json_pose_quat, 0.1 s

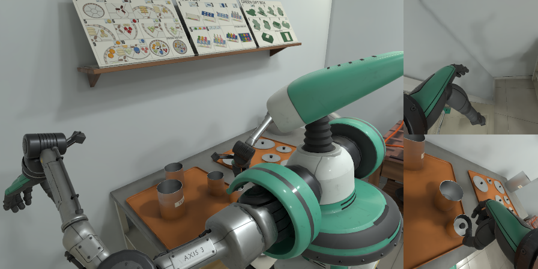R 390 -70 100, 0 -1 -100, 75 -66 0, 17, tips 17 25 107, 17 69 108, 7 44 74, -10 41 65, -22 40 58. L 469 575 292, 1 0 -100, -85 -53 -1, 96, tips 15 21 118, 21 -114 119, 4 -115 120, -12 -115 117, -28 -112 97. Base. Camera -188 558 664, 73 -58 -37, -64 -76 -7
{"right": {"position": [0.390, -0.070, 0.100], "rotation": [0.004, 0.910, 0.414, -0.004], "gripper": 0.017, "thumb": [0.017, 0.025, 0.107], "index": [0.017, 0.069, 0.108], "middle": [0.007, 0.044, 0.074], "ring": [-0.010, 0.041, 0.065], "little": [-0.022, 0.040, 0.058]}, "left": {"position": [0.469, 0.575, 0.292], "rotation": [0.002, -0.874, 0.486, -0.002], "gripper": 0.096, "thumb": [0.015, 0.021, 0.118], "index": [0.021, -0.114, 0.119], "middle": [0.004, -0.115, 0.120], "ring": [-0.012, -0.115, 0.117], "little": [-0.028, -0.112, 0.097]}, "base": [0.000, 0.000, 0.000]}

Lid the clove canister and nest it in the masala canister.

{"right": {"position": [0.384, -0.063, 0.100], "rotation": [-0.008, 0.910, 0.415, -0.009], "gripper": 0.034, "thumb": [0.014, 0.011, 0.115], "index": [0.015, 0.084, 0.116], "ring": [-0.010, 0.041, 0.066], "little": [-0.022, 0.040, 0.059]}, "left": {"position": [0.470, 0.575, 0.292], "little": [-0.028, -0.113, 0.096]}}
